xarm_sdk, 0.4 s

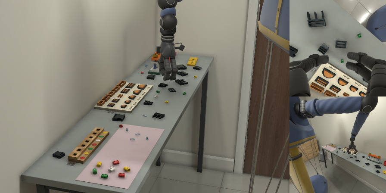R 416 -673 63, 2 -2 -100, -21 98 -2, 47, tips 0 -35 159, 15 34 160, -15 34 160. Base. Camera 648 1337 722, -6 -93 -35, -100 6 1
arm.set_servo_cartesian([415.5, -672.7, 62.9, -178.6, 0.7, -167.7])
arm.set_gripper_position(260)
arm.move_thumb(0.0, -35.2, 158.7)
arm.move_index(15.2, 34.0, 160.2)
arm.move_middle(-15.2, 33.9, 159.9)
base.move(0.0, 0.0, 0.0)

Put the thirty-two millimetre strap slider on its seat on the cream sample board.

arm.set_servo_cartesian([385.3, -667.2, 47.0, -179.8, -0.6, -178.4])
arm.set_gripper_position(257)
arm.move_thumb(0.0, -34.9, 158.7)
arm.move_index(15.2, 34.1, 160.1)
arm.move_middle(-15.2, 34.0, 159.8)
base.move(-0.1, 0.0, 0.0)
